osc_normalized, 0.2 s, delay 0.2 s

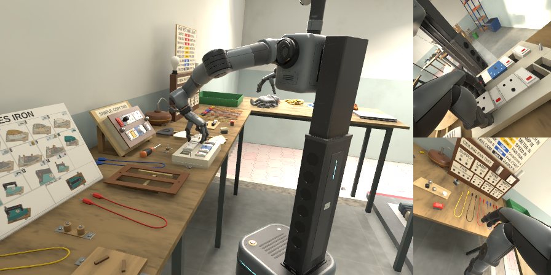R 541 -302 231, -2 0 -100, 94 34 -2, 96, tips 17 -13 122, 29 106 123, 6 107 125, -18 107 121. L 311 432 57, 0 -1 -100, 78 63 -1, 45, tips 17 -13 124, 26 -75 125, 6 -75 125, -14 -43 56. Base. Camera -713 1159 463, 76 -58 -30, -60 -80 6

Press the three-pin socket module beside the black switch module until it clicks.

[0.000, 0.000, 0.000, 0.000, 0.000, 0.000, -1.00, 0.000, 0.000, 0.000, 0.000, 0.000, 0.000, 0.000, 0.000, 0.000, 0.000, 0.000, 0.000, -0.023, -0.018, 0.082, -0.018, 0.024, 0.000, -0.53, -0.001, 0.001, 0.001, 0.001, -0.028, 0.000, 0.000, -0.022, 0.000, 0.001, 0.005, 0.012, 0.000, 0.000, 0.000]
